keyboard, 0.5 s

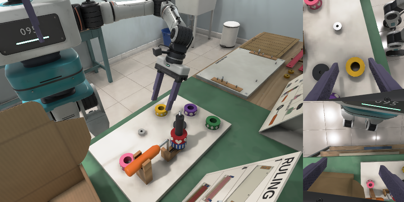R -368 169 463, 0 100 0, 84 0 54, 128. L 15 474 575, -29 92 -25, -63 1 77, 74. Base. Camera 549, -3 63 78, 100 5 0

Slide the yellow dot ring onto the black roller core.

L> a1 f12 w1
